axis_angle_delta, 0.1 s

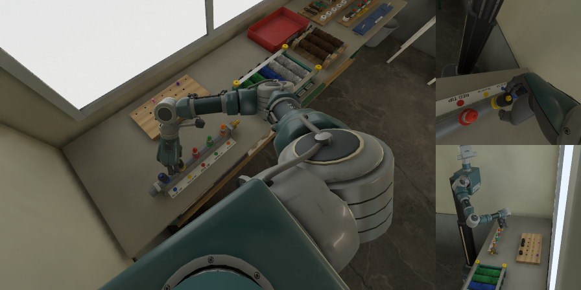R 363 -28 113, 2 1 -100, -76 65 0, 45, tips 15 17 124, 24 76 125, 6 77 125, -10 41 66, -21 40 60. Base. Head -34 66. Camera 103 -38 753, 33 -23 -91, -57 -82 0

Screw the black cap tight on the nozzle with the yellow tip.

position: -0.1 0.1 0.0; rotation: -0.02 0.02 1.00 27.9; thumb: 0.0 0.0 0.0; index: 0.0 0.0 0.0; middle: 0.0 0.0 0.0; little: -0.1 0.0 0.0
base: 0.0 0.0 0.0
